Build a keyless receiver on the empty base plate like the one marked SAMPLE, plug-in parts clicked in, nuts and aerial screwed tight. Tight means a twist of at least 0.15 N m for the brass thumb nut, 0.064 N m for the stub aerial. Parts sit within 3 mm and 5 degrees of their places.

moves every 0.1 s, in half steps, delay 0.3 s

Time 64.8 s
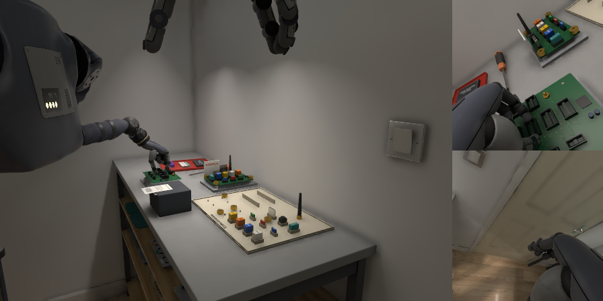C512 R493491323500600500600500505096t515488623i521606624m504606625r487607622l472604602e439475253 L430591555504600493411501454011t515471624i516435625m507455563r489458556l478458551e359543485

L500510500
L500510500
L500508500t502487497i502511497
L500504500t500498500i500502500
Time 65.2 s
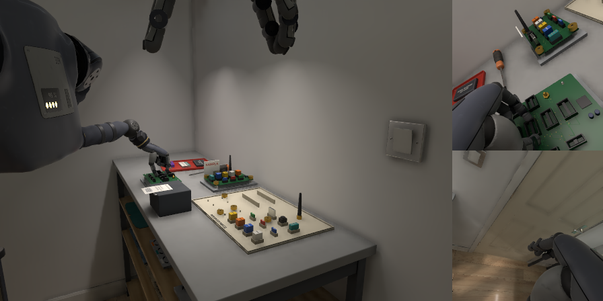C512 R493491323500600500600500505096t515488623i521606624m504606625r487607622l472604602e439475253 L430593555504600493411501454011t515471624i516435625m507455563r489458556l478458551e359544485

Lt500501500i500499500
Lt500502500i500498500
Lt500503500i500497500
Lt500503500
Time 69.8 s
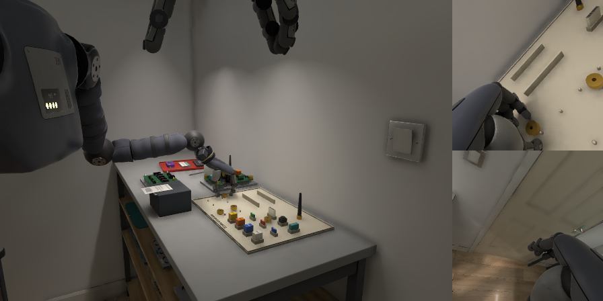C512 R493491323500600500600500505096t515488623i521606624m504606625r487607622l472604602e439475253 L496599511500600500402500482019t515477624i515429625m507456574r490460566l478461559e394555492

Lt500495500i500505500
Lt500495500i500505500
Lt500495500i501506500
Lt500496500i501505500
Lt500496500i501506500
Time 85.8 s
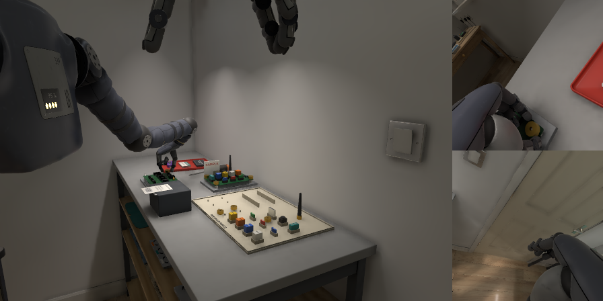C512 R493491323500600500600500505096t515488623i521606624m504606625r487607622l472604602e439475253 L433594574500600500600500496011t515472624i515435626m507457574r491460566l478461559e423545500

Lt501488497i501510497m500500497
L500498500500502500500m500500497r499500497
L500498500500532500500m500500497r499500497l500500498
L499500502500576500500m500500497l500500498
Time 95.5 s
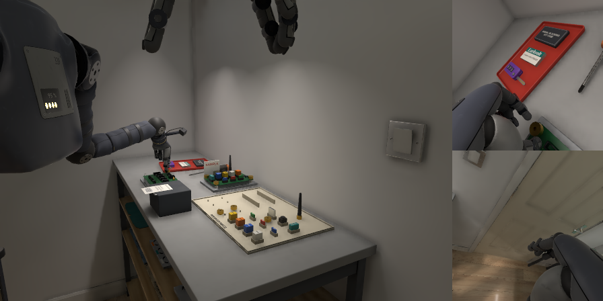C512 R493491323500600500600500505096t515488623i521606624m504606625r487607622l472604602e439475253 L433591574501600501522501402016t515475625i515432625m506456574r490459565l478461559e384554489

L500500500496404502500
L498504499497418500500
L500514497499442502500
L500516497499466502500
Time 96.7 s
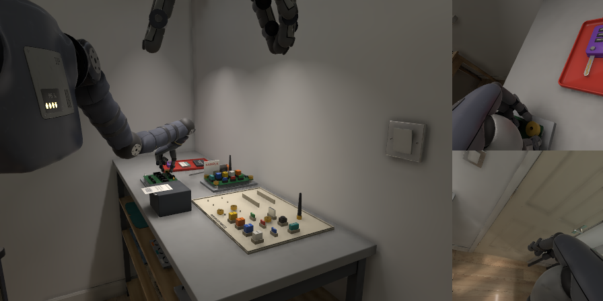C512 R493491323500600500600500505096t515488623i521606624m504606625r487607622l472604602e439475253 L433593574500600500595500469010t514471625i515435626m506457574r490460566l478461559e415551497

Lt501489496i501508497
Lt501487497i501509498m500500497r500500497l501500497
Lt502487497i501509498m500500497r500500497l501499498
Lm500500497l501499498
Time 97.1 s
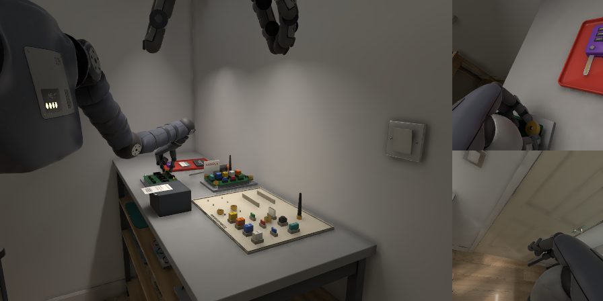C512 R493491323500600500600500505096t515488623i521606624m504606625r487607622l472604602e439475253 L433594574500600500595500469008t514470624i516438625m507457572r490460564l479461558e415551497

Li501510497m500500497r500500497l500500498
Li502510497m500500497l500500498
L499498502500508500500t502486496m500500497r500499497l500500498
L499498502500522500500m500500497l500499498
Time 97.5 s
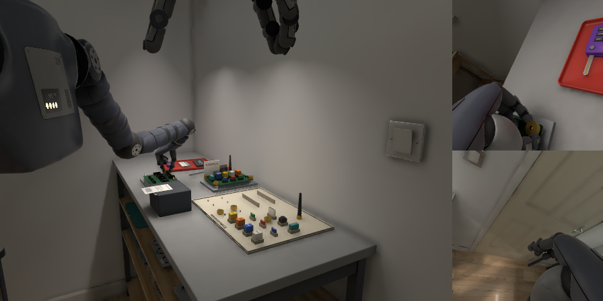C512 R493491323500600500600500505096t515488623i521606624m504606625r487607622l472604602e439475253 L433593574500600500595500469007t514469624i515438625m507456569r490460561l479460555e415551497

L497500500500532500500
L497500500501536498500m500499498r500499498l500499499
L497498500501536498500
L499498502500536500500
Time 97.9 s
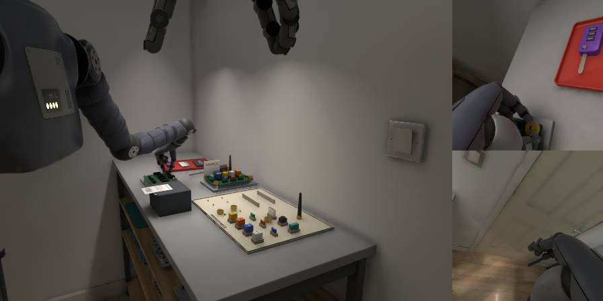C512 R493491323500600500600500505096t515488623i521606624m504606625r487607622l472604602e439475253 L433594574499600500590500456007t515469624i516438625m507456565r490459558l479459552e411553495

L499500502500552500500m500499499r500498499l500499499e441508488
L499500502500582500500
L499500502500602500500
L497500500501608498500e390488487
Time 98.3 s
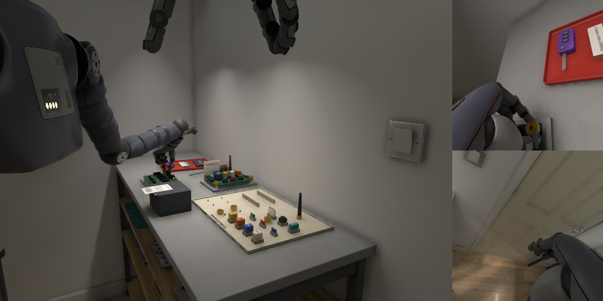C512 R493491323500600500600500505096t515488623i521606624m504606625r487607622l472604602e439475253 L433593574500600500576500435007t516469624i516438625m507455564r490459556l478459551e406555493

L499500502500608497500
L500500500498608499500
L500498500501604498500
L500498500501596498500t498488496i501511496
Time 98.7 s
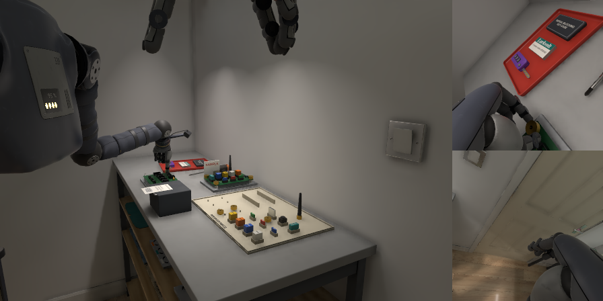C512 R493491323500600500600500505096t515488623i521606624m504606625r487607622l472604602e439475253 L433594574499600500511500401007t517468624i516438625m507455563r490457556l478458551e385554489

L500498500500590497500
L500500500500588497500
L500500500500584497500
L500498500500586500500
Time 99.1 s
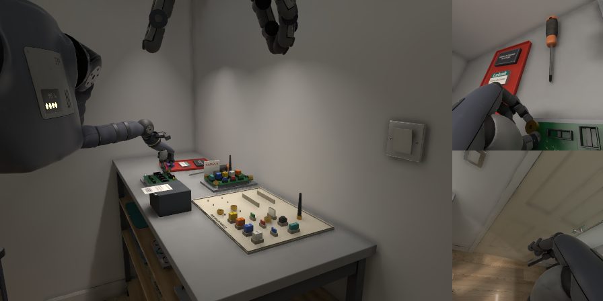C512 R493491323500600500600500505096t515488623i521606624m504606625r487607622l472604602e439475253 L433594574499600500433499426007t516468624i515437625m507455563r490457556l478458551e367541495

L500498500500590500500
L500498500500580497500t500494498i501507498
L500496500500546497500t500499500i500502500
Lt500501500i500499500
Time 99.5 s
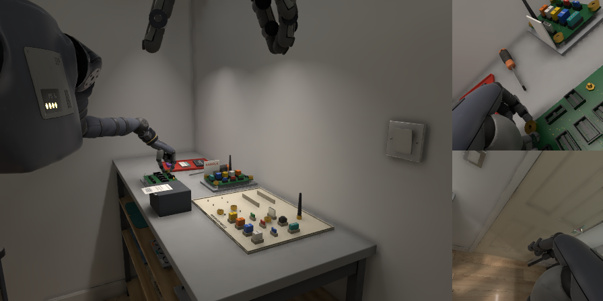C512 R493491323500600500600500505096t515488623i521606624m504606625r487607622l472604602e439475253 L433594574499600500404499474007t515467624i515437625m507455563r490457556l478458551e369535502

L501496498502502501500t500502500i500497500
Lt500503500i500496500
Li500497500
Lt500503500i500499500m500500501r500501501l500500501
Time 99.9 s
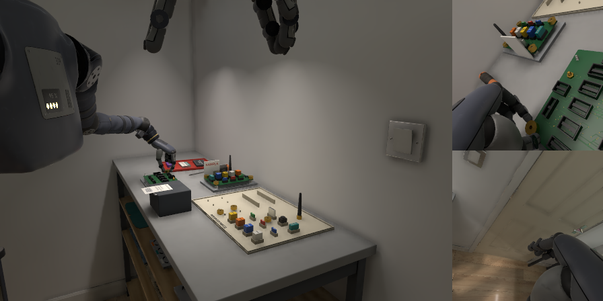C512 R493491323500600500600500505096t515488623i521606624m504606625r487607622l472604602e439475253 L433593574500600500400500503010t515470624i515436625m507455563r490457556l478458551e377532508

Lm500501505r500502504l500502504
L499498502500496500500t500502500i500499500m500502507l500501503
L499490502500482500500m500502508r500501507l500501504
L497486500500462500500t500501500m500501504r500501505
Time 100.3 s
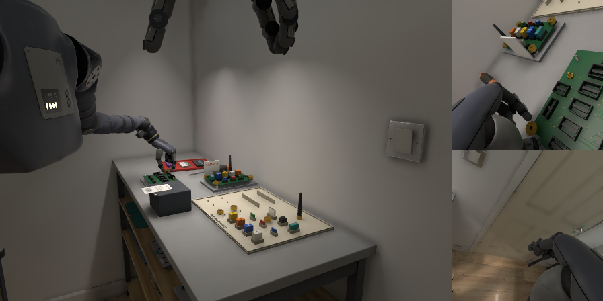C512 R493491323500600500600500505096t515488623i521606624m504606625r487607622l472604602e439475253 L433593574500600500400500503014t515473624i515433625m507455564r490458557l478459552e377532508

L497492500500434500500m499501503r500501504l501502504
L500498500500416500500m499500502r500500502e456532452
L501498498500410500500r500500502l501501503e479554444
L500498500501410498500m500499502
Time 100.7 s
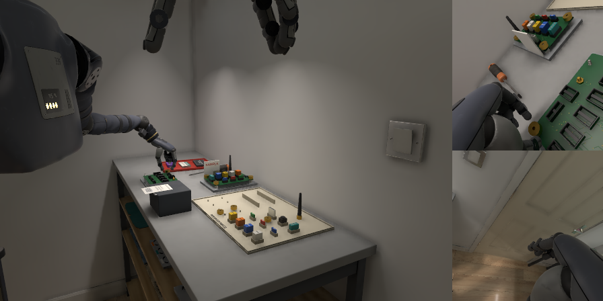C512 R493491323500600500600500505096t515488623i521606624m504606625r487607622l472604602e439475253 L433591574499600500404499473015t515474624i515432625m507457571r490460564l478460556e370533503

L500500503501408498500e513548460
L502502501500406500500
L500502500499404502500
L499500502499402502500
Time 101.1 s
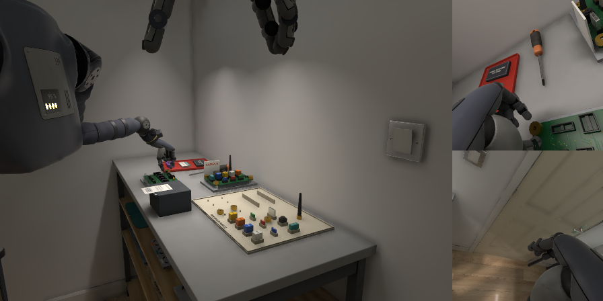C512 R493491323500600500600500505096t515488623i521606624m504606625r487607622l472604602e439475253 L433591574500600500442500418015t515474624i515431625m506457574r490460566l479461559e368544493

L499500502499400502500
L500502500499400502500
L498502499499402502500
L498502499499402502500
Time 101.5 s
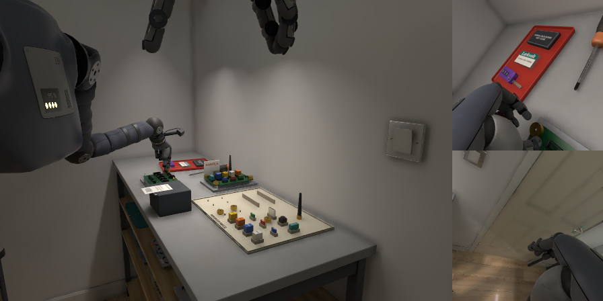C512 R493491323500600500600500505096t515488623i521606624m504606625r487607622l472604602e439475253 L433591574501600500503500400015t515474624i515431625m506457574r490460566l479461559e378552489

L501502498499400502500e601484529
L501502498498402503500
L498508499498422503500
L498516499499448502500
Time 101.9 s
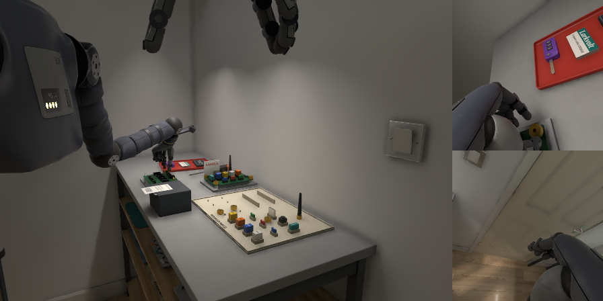C512 R493491323500600500600500505096t515488623i521606624m504606625r487607622l472604602e439475253 L433591574501600501577500436015t515474624i515431625m506457574r490460566l479461559e404555492

L498512499499474502500
hold
hold
L500500500500500500500t500498500i500501500
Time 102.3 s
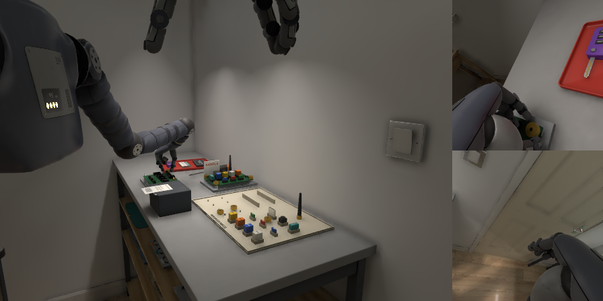C512 R493491323500600500600500505096t515488623i521606624m504606625r487607622l472604602e439475253 L433593574500600500596500473015t515474624i515431625m506457574r490460566l479461559e417550497

Lt500490500i500509500
Lt500489500i500510500
Lt500500499i500506500
Lt501497498i501500499m500500499
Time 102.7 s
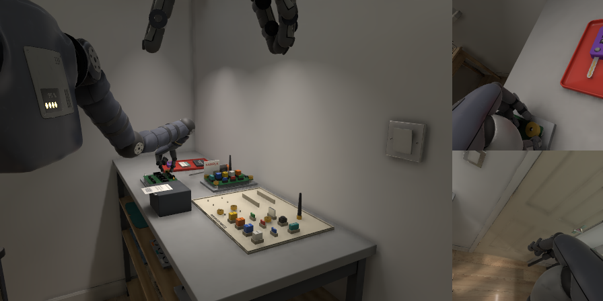C512 R493491323500600500600500505096t515488623i521606624m504606625r487607622l472604602e439475253 L433594574500600500596500474014t515473624i515432625m506457574r490460566l479461559e417550497

Lt501492497i501505497m500500497r500500497l500499498
L500500500500502500500t501488497i501507497l501500497
L500500500500536500500m500500497r500500497l501500497
L499500502500580500500t501488497i501508498m500500497r500500497l501499498
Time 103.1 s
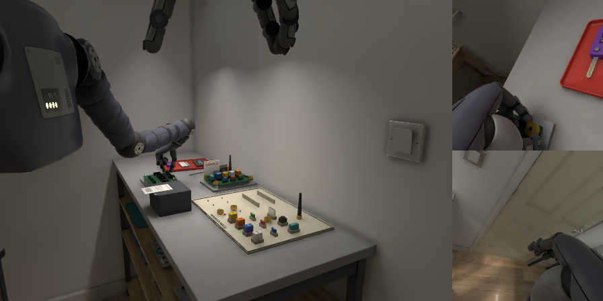C512 R493491323500600500600500505096t515488623i521606624m504606625r487607622l472604602e439475253 L433594574500600500596500474009t515471624i516438625m506456573r490460565l479461559e417550497

L497500500500602500500i502509497m500500497l500500498
L497500500500606497500t501488497m500500497r500500497l500500498e385518473
L499500502498608499500m500500497r500500497l500500498
L499500502500608500500
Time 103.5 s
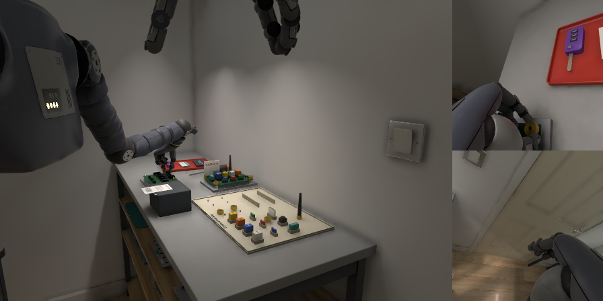C512 R493491323500600500600500505096t515488623i521606624m504606625r487607622l472604602e439475253 L433594574499600500572500431007t516470624i516438624m506456569r491460561l479460555e404556491

L499500502501608498500m500500497r499499498l500499498
L499500502501606498500e403456509
L499498502501602498500
L499498502500596497500t500489497m500499498r500499499l500499499
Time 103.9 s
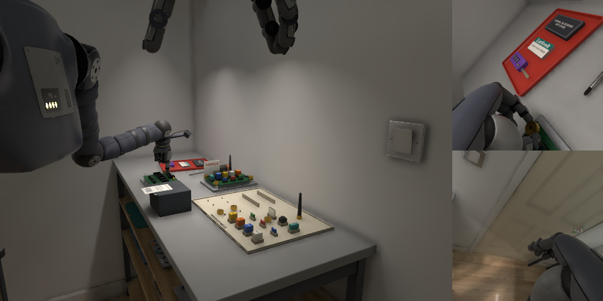C512 R493491323500600500600500505096t515488623i521606624m504606625r487607622l472604602e439475253 L433594574499600500499500400007t516469624i516438624m506456566r490460558l479460553e381554488

L499500502500592497500
L499500502498588499500e491456538
L499500502498586499500i501510497r500499499
L499500502500588497500e532468544
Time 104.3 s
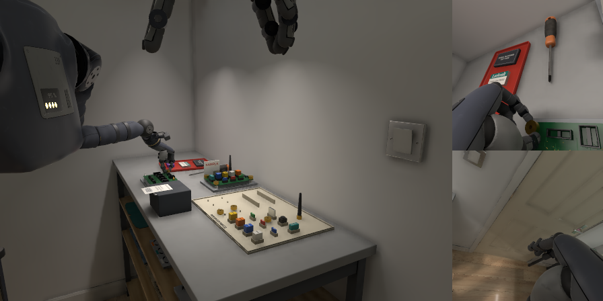C512 R493491323500600500600500505096t515488623i521606624m504606625r487607622l472604602e439475253 L433594574499600500432500427007t516468624i516437624m506455563r490459557l478459552e367541495

L500500500500588497500
L500498500498566499500
L500498500498530499500
hold
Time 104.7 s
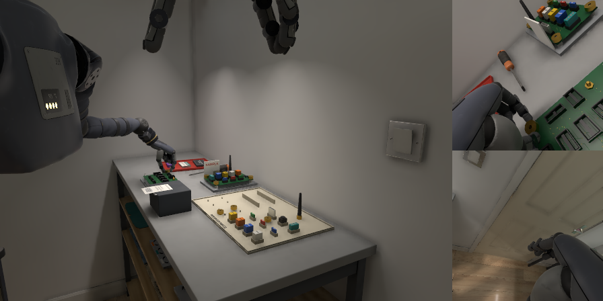C512 R493491323500600500600500505096t515488623i521606624m504606625r487607622l472604602e439475253 L433594574499600500403499476007t516468624i516437624m506455563r490458556l478459551e370535502

L500498500
Lt499491497r500499499
Lt500496499i501505499
L500496500t501500500i500499500r500501500
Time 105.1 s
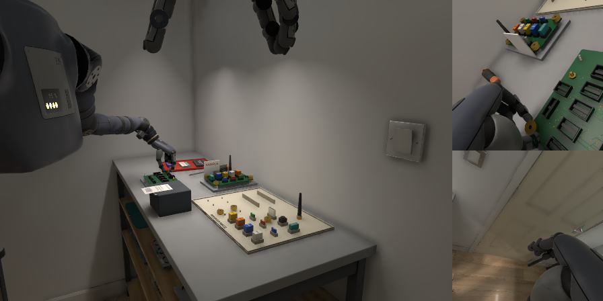C512 R493491323500600500600500505096t515488623i521606624m504606625r487607622l472604602e439475253 L433594574500600500400500497007t516468624i516437624m506455563r490458556l478459551e376533507

L500492500502490501500t500501500i500498500r500501500
L500484500502476501500t500502500i500497500
L500484500500454500500i500498500
L498494499500430500500t500503500i500499500m500500502r500500502l500501501e459526459
L498500499501416498500t499504500m500501506r500500504l500501504e466536452
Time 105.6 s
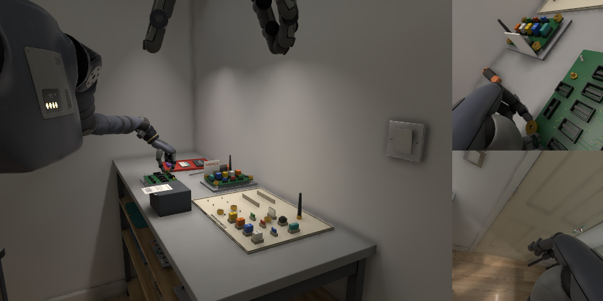C512 R493491323500600500600500505096t515488623i521606624m504606625r487607622l472604602e439475253 L433593574499600500400499492010t516470624i516435625m506455563r490458556l478459551e373533505

L500500500501414498500i499499500m500500506r500501507l500501503
L502498501500414500500m500500506l501501506e495534466
L503500500500410500500m500500502r500500503
L500502500500404500500i500499500m500500502r500500502
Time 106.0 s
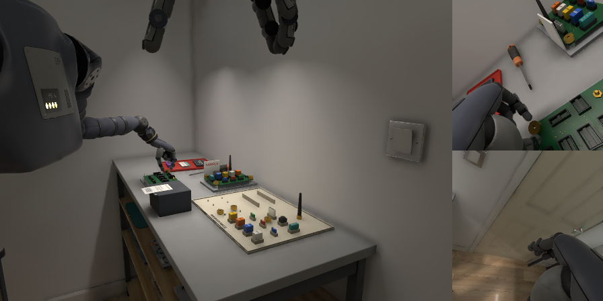C512 R493491323500600500600500505096t515488623i521606624m504606625r487607622l472604602e439475253 L433591574500600500418500442013t515473624i516434625m506456567r490458559l478460554e366538496

L500500500500402500500i500499501m500500502r500500502
L500500500500402500500l500500501
L500502500499402502500m500500502r500500502
L500504500499402502500m500500502r500501501
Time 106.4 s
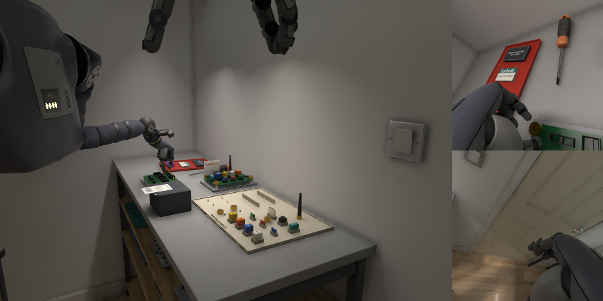C512 R493491323500600500600500505096t515488623i521606624m504606625r487607622l472604602e439475253 L433591574500600500474500403015t515474624i515432625m507456571r490459564l479460559e374549490

L502500501499402502500
L500500500499402502500e602494524
L498502499499402502500m500500501
L498502499499408502500
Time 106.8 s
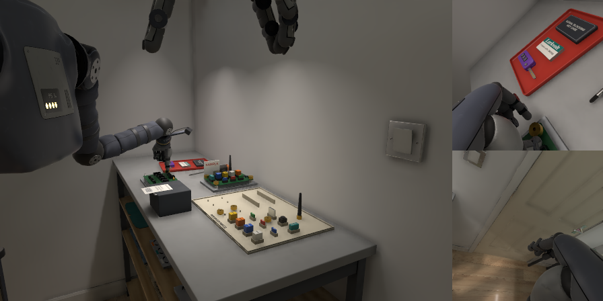C512 R493491323500600500600500505096t515488623i521606624m504606625r487607622l472604602e439475253 L433591574501600501546500411016t515474624i515431626m507456573r490460566l479460559e394555491

L501510498497430500500
L501516498497456500500
L498512499499480502500
hold
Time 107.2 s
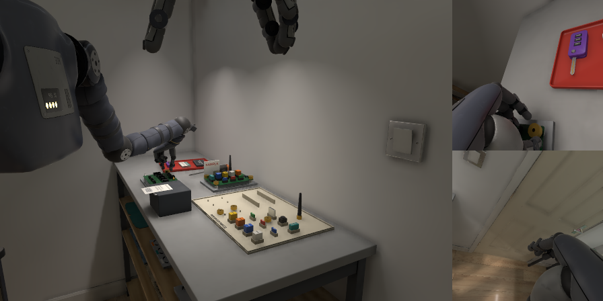C512 R493491323500600500600500505096t515488623i521606624m504606625r487607622l472604602e439475253 L433592574500600501592500462016t515474624i515431626m507456574r490460566l479460559e414551497

hold
Lt500496501i500506500
Lt500489500i501512500
Lt500496499i500506499
